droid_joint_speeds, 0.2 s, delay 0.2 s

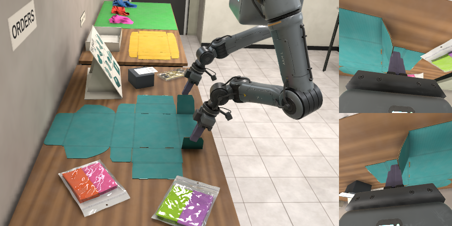R joints -47 6 12 112 -20 -43 13, 208 -321 92, 37 2 -93, -3 100 0, 0. L joints -24 17 -59 104 56 -51 10, 190 75 92, 37 2 -93, -6 100 0, 0. Torso joints 646. Base. Camera 329 1256 863, -3 -87 -49, -100 0 5

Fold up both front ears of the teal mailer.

[0.06, -0.03, -0.60, -0.19, 0.82, 0.10, -0.41, 1.00, 0.15, -0.47, -0.09, -0.61, -0.03, 0.14, 0.11, 1.00, 0.003, 0.000, 0.000, 0.00]
